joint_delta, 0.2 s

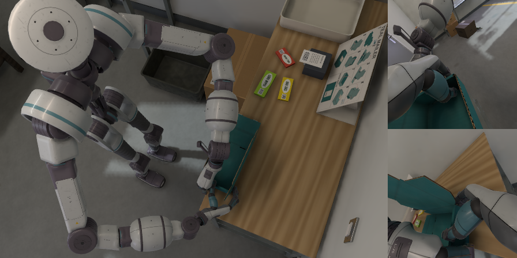R joints 32 47 -52 87 127 -32 12, 607 -113 847, -21 96 -20, 93 13 -35, 82, tips 24 7 154, 29 108 155, 6 112 154. L joints 69 27 -94 96 79 -43 -28, 517 -116 810, -1 1 -100, 4 100 1, 4, tips 23 -46 152, 30 -70 153, 6 -71 153. Torso joints 562. Base. Camera 783 -402 2535, -23 28 -93, 91 39 -11

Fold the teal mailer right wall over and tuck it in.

R482519536485540471452470t499520499i500487499m500490499 L498499500498498501503496t502482494i500511496m501507497 T501 B500500500
